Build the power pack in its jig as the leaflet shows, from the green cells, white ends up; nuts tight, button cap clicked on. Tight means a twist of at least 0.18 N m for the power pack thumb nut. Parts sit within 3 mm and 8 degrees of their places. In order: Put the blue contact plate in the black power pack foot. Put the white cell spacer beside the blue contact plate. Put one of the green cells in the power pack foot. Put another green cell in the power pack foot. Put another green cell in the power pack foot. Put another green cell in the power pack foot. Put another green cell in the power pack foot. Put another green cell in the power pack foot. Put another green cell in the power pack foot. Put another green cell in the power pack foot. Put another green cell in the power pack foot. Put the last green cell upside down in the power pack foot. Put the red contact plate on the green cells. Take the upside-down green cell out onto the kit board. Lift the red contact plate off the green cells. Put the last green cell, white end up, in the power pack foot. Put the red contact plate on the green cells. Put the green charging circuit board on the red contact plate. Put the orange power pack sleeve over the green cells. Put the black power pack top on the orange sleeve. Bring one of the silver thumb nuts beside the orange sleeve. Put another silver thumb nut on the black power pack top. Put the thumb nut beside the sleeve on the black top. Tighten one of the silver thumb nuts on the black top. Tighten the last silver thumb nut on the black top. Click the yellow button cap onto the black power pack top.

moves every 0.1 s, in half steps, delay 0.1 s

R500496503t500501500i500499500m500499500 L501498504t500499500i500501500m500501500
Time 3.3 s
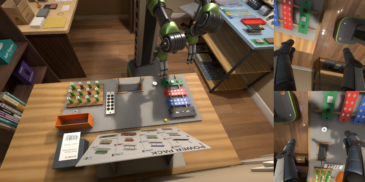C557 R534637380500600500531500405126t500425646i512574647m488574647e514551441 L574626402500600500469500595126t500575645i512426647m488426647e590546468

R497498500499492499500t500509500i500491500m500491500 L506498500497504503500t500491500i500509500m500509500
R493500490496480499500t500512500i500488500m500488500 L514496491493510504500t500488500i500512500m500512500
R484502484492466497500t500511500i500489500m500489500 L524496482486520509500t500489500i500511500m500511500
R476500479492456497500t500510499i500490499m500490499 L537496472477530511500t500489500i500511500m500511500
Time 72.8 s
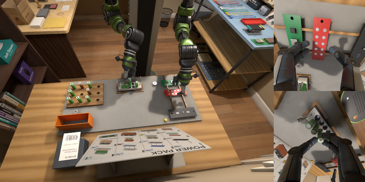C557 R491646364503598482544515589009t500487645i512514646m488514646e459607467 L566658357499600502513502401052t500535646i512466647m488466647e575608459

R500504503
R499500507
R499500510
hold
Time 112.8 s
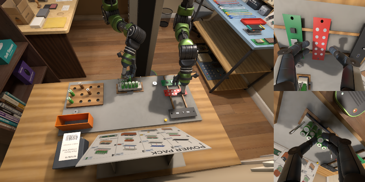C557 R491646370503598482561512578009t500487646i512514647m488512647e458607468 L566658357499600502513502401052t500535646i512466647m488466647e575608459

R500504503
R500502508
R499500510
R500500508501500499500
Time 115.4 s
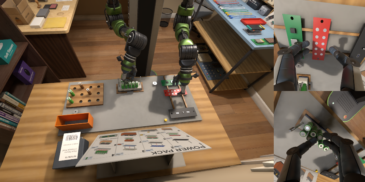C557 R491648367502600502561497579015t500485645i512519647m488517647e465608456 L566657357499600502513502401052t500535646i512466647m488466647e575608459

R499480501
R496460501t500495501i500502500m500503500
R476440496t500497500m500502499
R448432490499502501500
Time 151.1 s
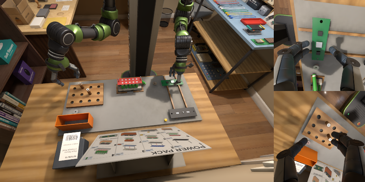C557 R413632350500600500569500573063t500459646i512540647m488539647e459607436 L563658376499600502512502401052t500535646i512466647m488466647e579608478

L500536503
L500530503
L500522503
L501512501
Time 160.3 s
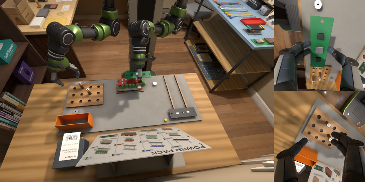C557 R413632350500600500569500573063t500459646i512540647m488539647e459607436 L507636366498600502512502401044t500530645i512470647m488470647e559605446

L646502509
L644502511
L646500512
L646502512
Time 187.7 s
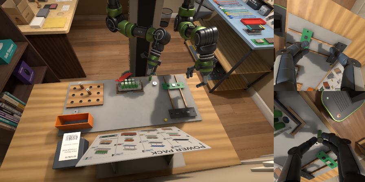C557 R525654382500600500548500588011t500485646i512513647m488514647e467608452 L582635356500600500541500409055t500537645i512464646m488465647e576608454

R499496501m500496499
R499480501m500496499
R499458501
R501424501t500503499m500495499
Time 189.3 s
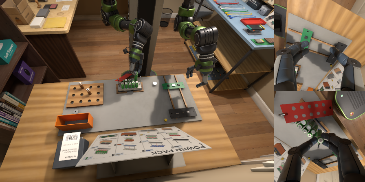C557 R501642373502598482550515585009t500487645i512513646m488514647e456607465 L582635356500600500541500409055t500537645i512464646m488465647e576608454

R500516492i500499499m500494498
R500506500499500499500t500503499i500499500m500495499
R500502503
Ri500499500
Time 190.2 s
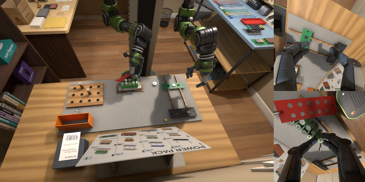C557 R501645371503598481550514585010t500487645i512513646m488514647e457607465 L582635356500600500541500409055t500537645i512464646m488465647e576608454

R501502499
hold
hold
hold
hold
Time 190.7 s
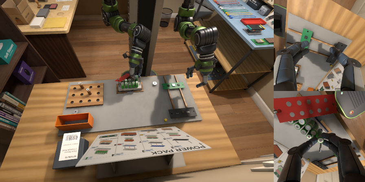C557 R501646371506598483550512586010t500487645i512513646m488514647e457607465 L582635356500600500541500409055t500537645i512464646m488465647e576608454

R499500501500498497500
hold
R499502501
R499504501
R500504503
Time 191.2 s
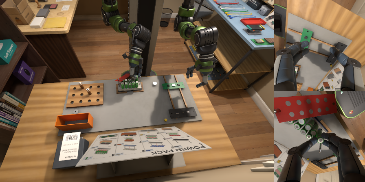C557 R501646371507598483549511586010t500487645i512513646m488514647e457607465 L582635356500600500541500409055t500537645i512464646m488465647e576608454

R499502507
R500500508
R499500510
R500502503506500500500
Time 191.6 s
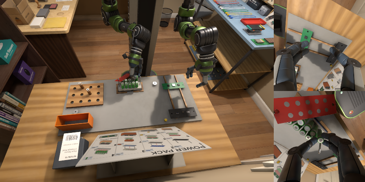C557 R501647371507598483549511586010t500487645i512513646m488514647e457607466 L582635356500600500541500409055t500537645i512464646m488465647e576608454

R500504494513500501500
R503506483523500503500
R503506480527500504500
R503502483523500503500
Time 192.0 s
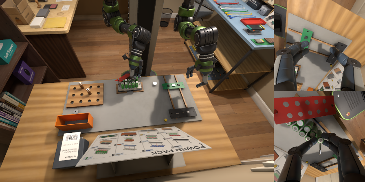C557 R501648370506599491549505587010t500487645i512513646m488514647e459607463 L582635356500600500541500409055t500537645i512464646m488465647e576608454

R501502493513500501500m500494497
Ri500498499m500493497
Rt500503499i500497499
Rm500492497
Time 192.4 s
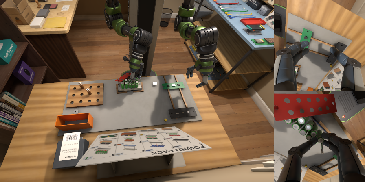C557 R502648369505600498549499587009t500488645i512513646m488514647e463608458 L582635356500600500541500409055t500537645i512464646m488465647e576608454

R499502501
R500500500503500500500
R500498497506500500500
R500496497507500501500t500502500i500499500m500496499
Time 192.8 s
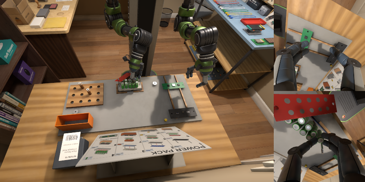C557 R501648369505600499549499587009t500487645i512513646m488514647e463608457 L582635356500600500541500409055t500537645i512464646m488465647e576608454

R500496497506500500500t500501500i500501500m500500501
Rt500499500i500502500m500502500
Rt500498500i500503500m500503500
Rt500498499m500502499
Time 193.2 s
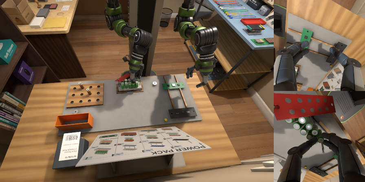C557 R502648368505600502549496587012t500486645i512514646m488516647e465608455 L582635356500600500541500409055t500537645i512464646m488465647e576608454

hold
Rt500498500
Rt500498501
Rt500498501i500501500
hold
Rt500499500
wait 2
Lt500502501i500498501m500498501
Lt500511503i500489503m500488503
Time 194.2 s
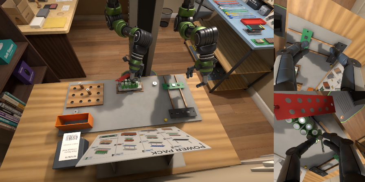C557 R502647368505600502549496587018t500482646i512517646m488517647e465608455 L582635356500600500541500409055t500537645i512464646m488465647e576608454

Lt500523503i500478503m500475503
Lt500529501i500468500m500472501
Lt500526498i500476498m500474497
Lt500517497i500483497m500483497
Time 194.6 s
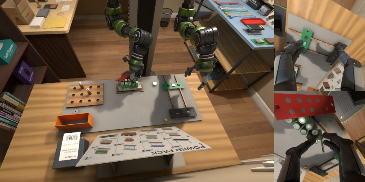C557 R502647368505600502549496587018t500482646i512517646m488517647e465608455 L582635356500600500541500409098t500558649i512443650m488443650e576608454

Li500492498
hold
hold
R499480501 L473494496496490510500t500492500i500508500m500509500
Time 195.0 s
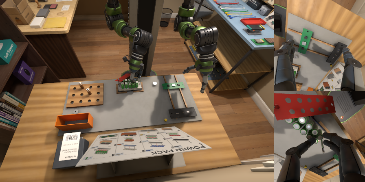C557 R502647368505600502549496587018t500482646i512517646m488517647e465608455 L582635356500600500541500409126t500574646i512427647m488426647e576608454

R496460501 L446490489493480521500t500489500i500511500m500513500
R476438501499502501500 L416484482489472534500t500490499i500511499m500510499
R448432502499506501500 L398484478487466544500t500491499i500510499m500509499
R412446500499510501500 L384482475486460551500t500490499i500511499m500510499
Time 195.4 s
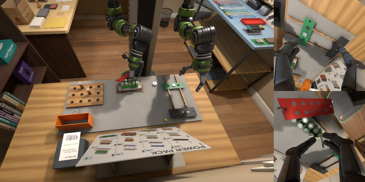C557 R500641368505600502550496587018t500482646i512517646m488517647e465608455 L573634354488599495550502414108t500563646i512439647m488438647e576608453

R385468499501514501500 L374482474487454555500t500489500i500512500m500511500
R368486499500514503500 L366484471489448562500t500488500i500513500m500511500
R363492499500516503500 L361486469490444567500t500488498i500513495m500512497
R361492498499516504500 L358480469493440572500t500488494i500512491m500512494
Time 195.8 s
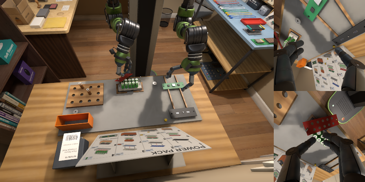C557 R482636368504600502556496583018t500482646i512517646m488517647e465608458 L552631349461590482569516429081t500550646i512453646m488451647e574607452

R361494498499516504500 L360472471496436575500t500489490i500506494m500511490
R360494499499516504500 L364462472500434579500t500495493i500504494m500505493
R360494499499514504500 L370454472505430581500t500498498i500500499m500499500
R360492499499516504500 L380452476509426582500t500496500i500504497m500502500
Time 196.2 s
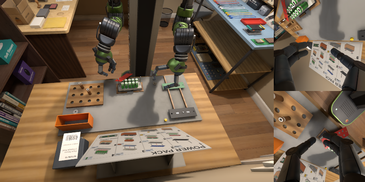C557 R459635367503600501563497578018t500482646i512517646m488517647e466608461 L528626343437567461577545455058t500538637i512463638m488463638e573607452

R361492498499516504500 L387452481513424583500t500499499i500499500m500500499
R361494498499516504500 L400458488517422582500t500496499i500502500m500504498
R361494498500514503500 L411464493523422582500t500494498i500504500m500505499
R363494499500514503500 L425474502529420579500t500492498i500506499m500506499
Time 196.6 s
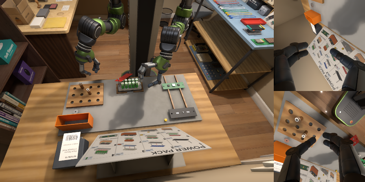C557 R436634366502600500570498572018t500482646i512517646m488517647e468608457 L510618339435541436559580491054t500535636i512465637m488464637e570607451

R367492500499514504500 L435484509533420578500t500495498
R388494499499514504500 L443496520537420573500t500506499i500497499m500497499
R415494500 L451506530540420571500m500495499
R449496500500506503500 L458518543544420566500
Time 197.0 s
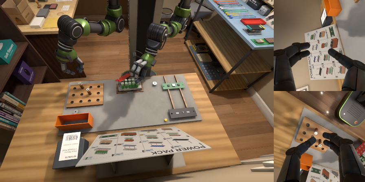C557 R415633365501600500575499566018t500482646i512517646m488517647e466608449 L499616340454530416516595525048t500533635i512468636m488467637e567607451

L463528554545422562500
L468536564548424556500i500499500
L469542574550426552500
L471544581550430546500
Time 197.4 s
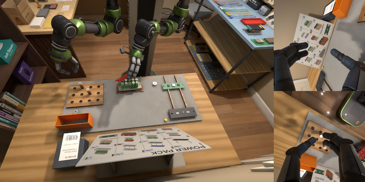C557 R410633365501600500576499565018t500482646i512517646m488517647e464608446 L493621348481541411468583545056t500537634i512465636m488464636e564607452

L471546589551432542500
L472542593548436537500
L473538595547440532500
L475534593544446527500
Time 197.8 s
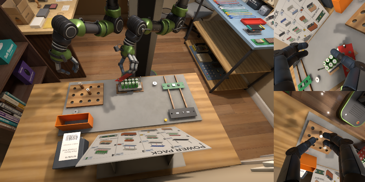C557 R410633365500600500576500565018t500482646i512517646m488517647e464608446 L488628362502562422433559545056t500537634i512465636m488464636e562606452

L476530589541452524500
L479530584537458520500
L480532574531464517500
L489538551521476510500
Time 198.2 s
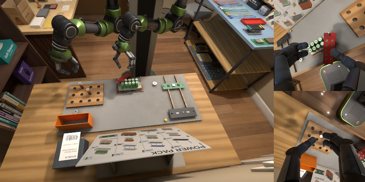C557 R411633365500600500576500565018t500482646i512517646m488517647e464608446 L484634375511578438417541537056t500537634i512465636m488464636e560606453

L494546528
L500558511
L501566504
L501564501
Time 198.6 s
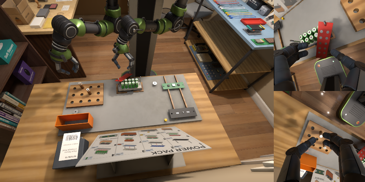C557 R411633365500600500576500565018t500482646i512517646m488517647e464608446 L483642381514584447411534531056t500537634i512464636m488464636e560606454

L501556501
L503538503
L503522503
hold
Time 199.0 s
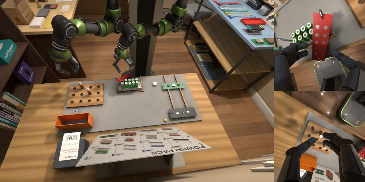C557 R411633365500600500576500565018t500482646i512517646m488517647e464608446 L483651381514584447412534531056t500537634i512464636m488464636e561607455

hold
L501500501
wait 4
R503496503 L503498503
hold
hold
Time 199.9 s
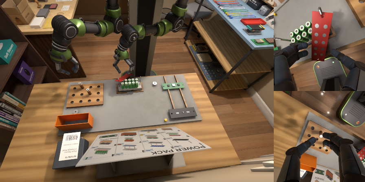C557 R411633365500600500576500565018t500482646i512517646m488517647e464608446 L483652381513584447411534532056t500537634i512464636m488464636e561607455

R503498503
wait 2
L504506499500498500500
L506514494501496499500
L506520489
L504522487
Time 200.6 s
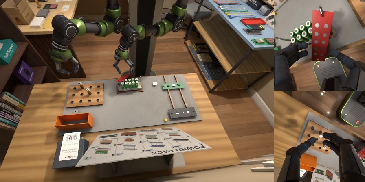C557 R411633365500600500576500565018t500482646i512517646m488517647e464608447 L483653381514584447411534531056t500537634i512464636m488464636e562607455

L506520489
L504518490
hold
L503508497
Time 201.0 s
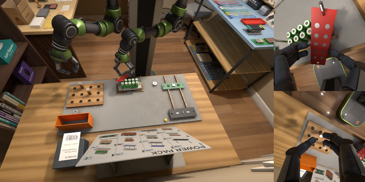C557 R411633365500600500576500565018t500482646i512517646m488517647e464608447 L484657379515584448411535530056t500537634i512464636m488464636e561606454

hold
hold
hold
Lt500496495i500504495m500504495
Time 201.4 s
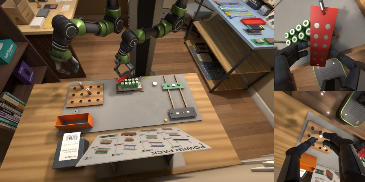C557 R411633365500600500576500565018t500482646i512517646m488517647e464608447 L484658378515584447411535530056t500537634i512464636m488464636e561606454

L501498501t500495495m500505495
Lt500495496i500504496m500505496
Lt500495498i500504498m500504498
Li500504499m500504499
Lt500495500i500505500m500505500
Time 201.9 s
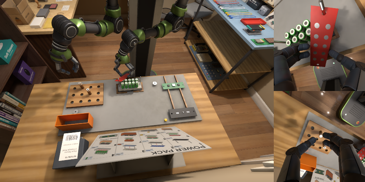C557 R411633365500600500576500565018t500482646i512517646m488517647e464608447 L484658378515584448411535530045t500531630i512469631m488470631e561606454

Lt500495500i500505500m500505500
Lt500501500i500505500m500502500
Lt500499499i500501499
Lt500497498i500502498m500502498
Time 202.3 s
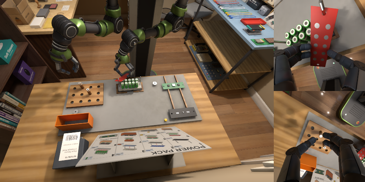C557 R411633365500600500576500565018t500482646i512517646m488517647e464608447 L484658378515584447411535530037t500528629i512473631m488473631e561606454

Lm500502499
Li500503499m500503499
Lt500498500
hold
hold
